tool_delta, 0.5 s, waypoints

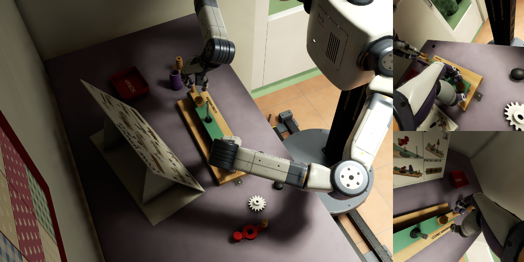R -66 1116 1036, 10 99 9, -87 5 49, 35, tips 15 21 124, 24 72 125, 6 72 126, -10 40 66, -22 39 60. L 43 1183 772, 0 100 0, -16 0 -99, 35, tips 15 -22 125, 24 -71 125, 6 -72 125, -10 -40 66, -22 -39 59. Base. Camera 1252, -5 80 60, 100 6 0

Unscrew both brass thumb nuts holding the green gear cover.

R514496556501499504501t500499500m500501500r500500500l500500499 L500499500500500500501t500501500i500500500m500500500r500500500l500500500 B500500500
